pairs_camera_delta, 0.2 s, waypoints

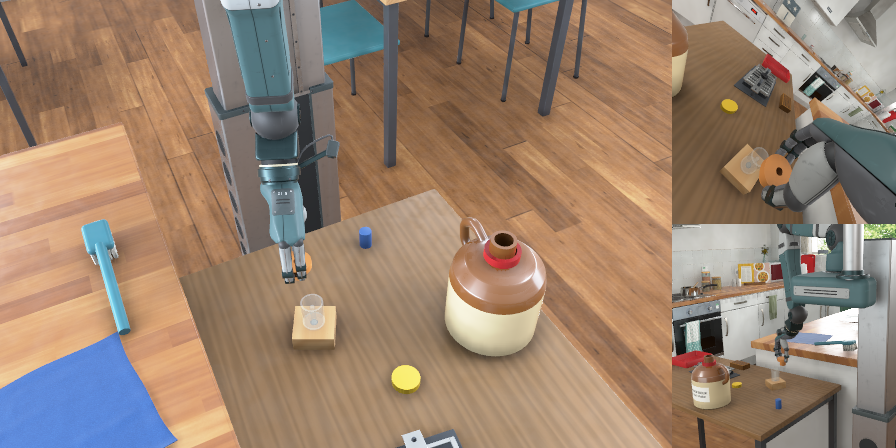R -64 62 1034, 5 72 70, 2 70 -72, 39, tips 15 17 124, 24 71 125, 6 72 125. Camera 1681, -5 -72 -69

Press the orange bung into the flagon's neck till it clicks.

position x=+51 y=-17 z=-22 rotation rx=-0.4 ry=-5.0 rz=-4.9 grip=-15 thumb thumb_x=+1 thumb_y=+14 thumb_z=-3 index index_x=-1 index_y=-7 index_z=-2 middle middle_x=+0 middle_y=-7 middle_z=-2
